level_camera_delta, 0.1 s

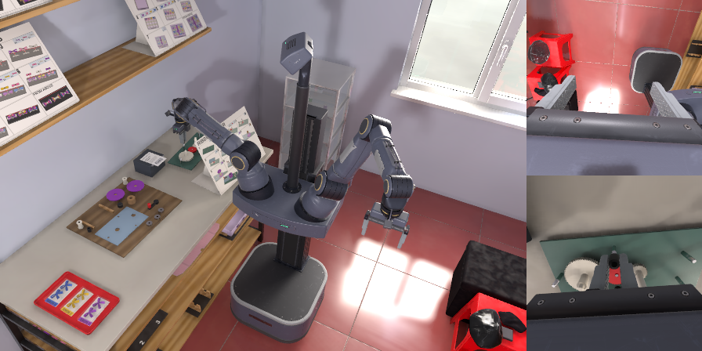R -388 1365 1920, 0 100 0, 38 0 92, 14. L 435 1033 939, 0 100 0, -89 0 45, 110. Base. Camera 1441, 3 64 77, 100 -4 0

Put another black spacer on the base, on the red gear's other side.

R499503500500500500493 L500500500500500500500 B500500500
